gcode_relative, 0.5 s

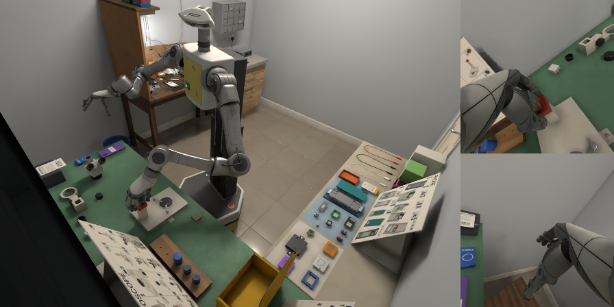R 603 -278 204, 35 -3 -94, 85 -42 32, 104, tips 9 -10 133, 25 112 135, 6 113 135, -11 113 131. L 578 424 118, 1 0 -100, -96 -27 -1, 48, tips 13 -19 134, 26 -83 135, 7 -83 135, -11 -43 71. Base. Camera 673 1176 956, -46 -64 -62, -84 54 7

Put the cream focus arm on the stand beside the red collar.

T2 G91 G1 X3.8 Y-3.3 Z61.9 A0.0 B-0.4 C0.0 S56.5
T2 M100 (thumb) -0.9 5.1 0.2
T2 M100 (index) 0.1 -5.0 0.0
T2 M100 (middle) -0.5 -5.6 0.0
